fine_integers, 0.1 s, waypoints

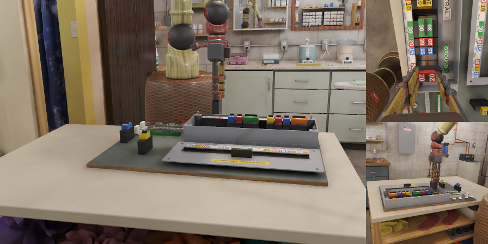R 531 59 164, 0 0 -100, 92 -39 0, 39. Camera 1852 -234 410, -96 12 -25, 13 99 -3
53095,5938,16359,26129,17398,-49,3896

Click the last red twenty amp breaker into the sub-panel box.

53096,5936,13359,26191,17319,13,2983
